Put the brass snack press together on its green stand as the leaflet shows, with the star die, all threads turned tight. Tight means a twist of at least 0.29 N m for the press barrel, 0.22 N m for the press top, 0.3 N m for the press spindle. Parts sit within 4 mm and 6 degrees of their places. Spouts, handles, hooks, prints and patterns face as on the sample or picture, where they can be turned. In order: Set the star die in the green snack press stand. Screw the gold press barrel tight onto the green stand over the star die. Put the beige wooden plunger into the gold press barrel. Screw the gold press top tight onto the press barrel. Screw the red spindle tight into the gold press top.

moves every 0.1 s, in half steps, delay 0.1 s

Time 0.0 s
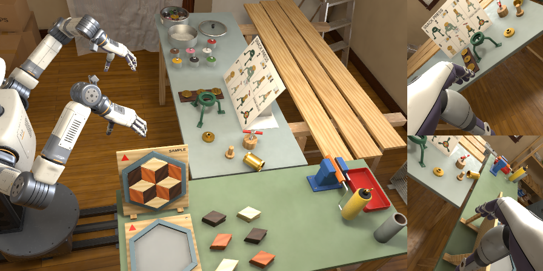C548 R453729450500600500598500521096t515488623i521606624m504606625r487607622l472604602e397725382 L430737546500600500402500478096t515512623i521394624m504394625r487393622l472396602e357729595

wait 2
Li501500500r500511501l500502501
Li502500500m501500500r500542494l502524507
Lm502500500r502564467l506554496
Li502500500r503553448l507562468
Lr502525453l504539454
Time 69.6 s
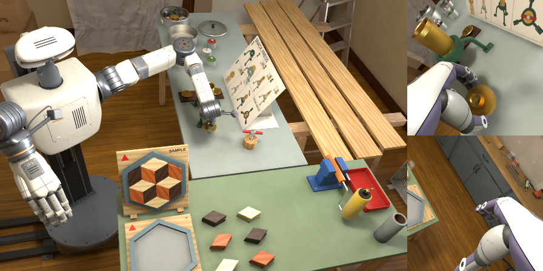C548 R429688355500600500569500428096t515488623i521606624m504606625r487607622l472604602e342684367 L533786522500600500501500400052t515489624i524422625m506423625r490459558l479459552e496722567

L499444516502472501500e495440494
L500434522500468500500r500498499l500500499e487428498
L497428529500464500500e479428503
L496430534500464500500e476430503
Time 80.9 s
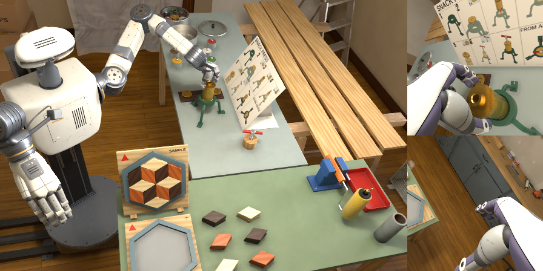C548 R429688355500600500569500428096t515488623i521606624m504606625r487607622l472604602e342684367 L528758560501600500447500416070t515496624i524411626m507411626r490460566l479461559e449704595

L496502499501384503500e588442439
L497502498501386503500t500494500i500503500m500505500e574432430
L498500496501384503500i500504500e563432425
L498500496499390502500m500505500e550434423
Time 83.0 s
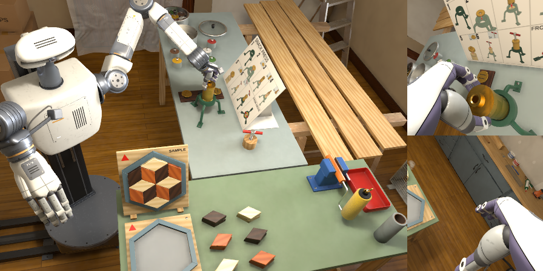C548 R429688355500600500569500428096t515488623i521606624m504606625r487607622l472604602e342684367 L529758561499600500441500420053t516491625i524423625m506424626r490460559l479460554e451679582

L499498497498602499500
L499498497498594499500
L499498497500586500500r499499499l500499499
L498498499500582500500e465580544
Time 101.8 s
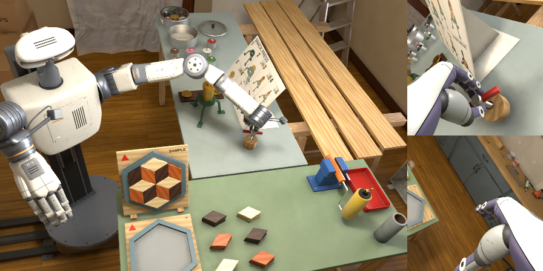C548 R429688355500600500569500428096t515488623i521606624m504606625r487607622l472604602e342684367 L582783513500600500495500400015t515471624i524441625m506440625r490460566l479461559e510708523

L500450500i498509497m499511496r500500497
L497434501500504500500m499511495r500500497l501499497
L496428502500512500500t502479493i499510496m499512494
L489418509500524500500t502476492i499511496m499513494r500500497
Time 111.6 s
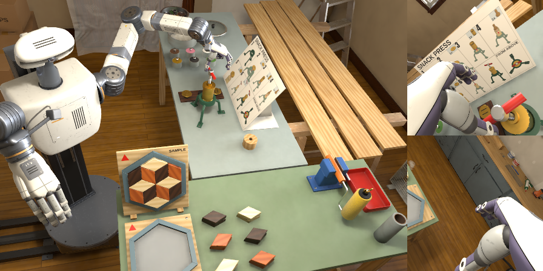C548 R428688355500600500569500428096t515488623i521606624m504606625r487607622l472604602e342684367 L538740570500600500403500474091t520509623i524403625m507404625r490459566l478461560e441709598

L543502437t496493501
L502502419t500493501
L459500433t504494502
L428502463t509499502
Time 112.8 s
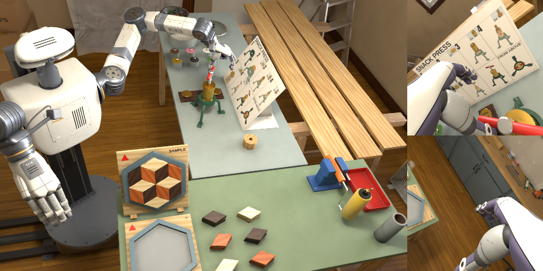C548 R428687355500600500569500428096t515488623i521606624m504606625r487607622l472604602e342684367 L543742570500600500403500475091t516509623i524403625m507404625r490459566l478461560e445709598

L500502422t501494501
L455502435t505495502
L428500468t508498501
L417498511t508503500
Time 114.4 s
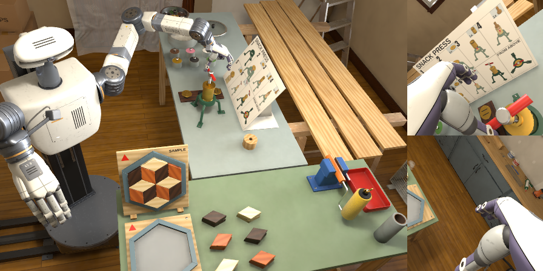C548 R428688355500600500569500428096t515488623i521606624m504606625r487607622l472604602e342684367 L538742570500600500403500474096t520514622i524403625m507404625r490459566l478461560e440710599

Lt488477502
Lt488476502
Lt488475501
Lt488474501
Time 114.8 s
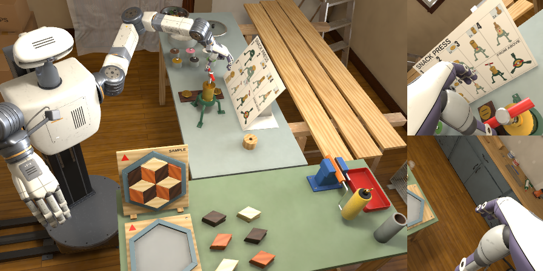C548 R428688355500600500569500428096t515488623i521606624m504606625r487607622l472604602e342684367 L537742570500600500403500474092t517511623i524403625m507404625r490459566l478461560e440710599

Lt488473501
Lt489473500
L511502512t489473500
L500496507t489472500
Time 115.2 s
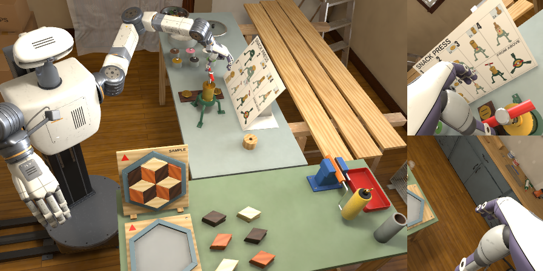C548 R428688354500600500569500428096t515488623i521606624m504606625r487607622l472604602e342684367 L537742570500600500403500474090t516509623i524403625m507404625r490459566l478461560e440710599

L484484499
L474458492t490474500e486496500
L476426489t495480500
L471410483t502499501
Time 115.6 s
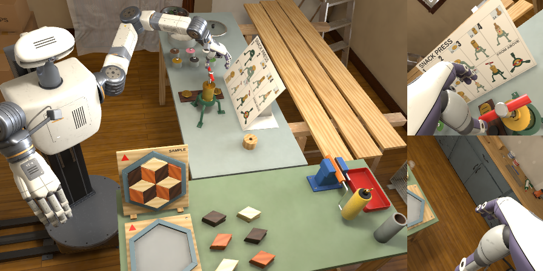C548 R429688355500600500569500428096t515488623i521606624m504606625r487607622l472604602e342684367 L534738569500600500403500474070t506489624i524403625m507404625r490459566l478461560e438710599

L459408475t508516501
L453420473t509520500e508498498
L456438475e513510502
L472464484t504508499
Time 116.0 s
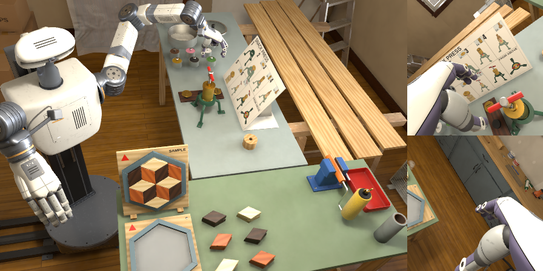C548 R428688355500600500569500428096t515488623i521606624m504606625r487607622l472604602e342684367 L526720565500600500403500474076t511495625i524403625m507404625r490459566l478461560e438706598

L487486494
L497496498
Lt500501500
hold
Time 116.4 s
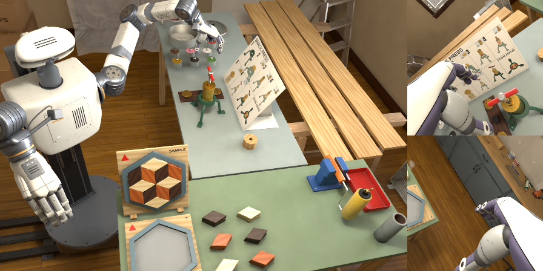C548 R429688355500600500569500428096t515488623i521606624m504606625r487607622l472604602e342684367 L523715563500600500403500475084t515502624i524403625m507404625r490459566l478461560e438706598

hold
hold
hold
hold
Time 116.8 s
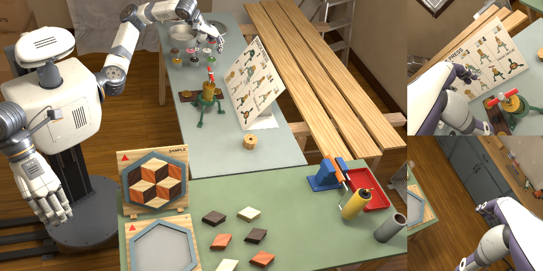C548 R429688355500600500569500428096t515488623i521606624m504606625r487607622l472604602e342684367 L523715563500600500403500475085t515503624i524403625m507404625r490459566l478461560e439706598

hold
hold
hold
hold
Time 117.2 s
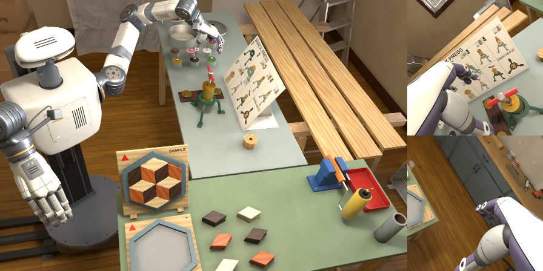C548 R429688355500600500569500428096t515488623i521606624m504606625r487607622l472604602e342684367 L523715563500600500403500475085t515503624i524403625m507404625r490459566l478461560e439706598

done
